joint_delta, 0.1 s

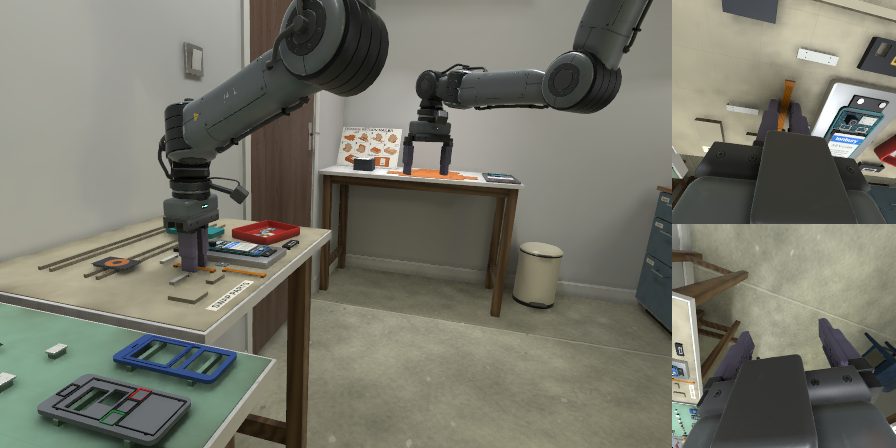R joints 8 -4 -12 89 -14 -98 27, 462 -120 165, 0 0 -100, 0 -100 0, 94. L joints -16 -1 37 87 -29 -71 52, 247 440 13, 0 0 -100, 86 -51 0, 19. Torso joints 648. Base. Camera -489 376 268, 94 -26 -24, -25 -97 4

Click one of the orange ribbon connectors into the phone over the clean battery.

L500501499500498500498481 B500500500
